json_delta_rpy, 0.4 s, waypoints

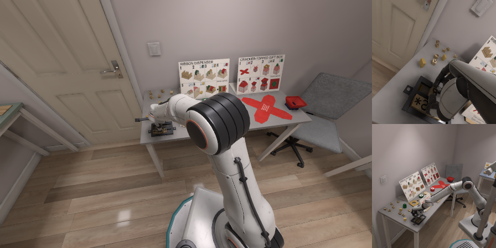R 482 537 24, -2 3 -100, 90 44 0, 12, tips 24 43 155, 25 88 157, 9 64 89, -14 61 80, -31 59 73. Base. Camera 13 183 721, 60 21 -77, 33 -95 0

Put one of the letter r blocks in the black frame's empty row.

{"arm": {"position": {"x": -0.7, "y": 0.1, "z": 0.9}, "rotation": {"roll": -0.2, "pitch": 0.0, "yaw": -0.1}, "grip": 0.11, "thumb": {"thumb_x": -0.1, "thumb_y": -2.8, "thumb_z": -0.2}, "index": {"index_x": 0.1, "index_y": 2.3, "index_z": 0.1}, "middle": {"middle_x": 0.0, "middle_y": 0.1, "middle_z": 0.0}, "ring": {"ring_x": -0.2, "ring_y": 0.4, "ring_z": -0.4}, "little": {"little_x": 0.6, "little_y": -0.1, "little_z": 0.0}}}
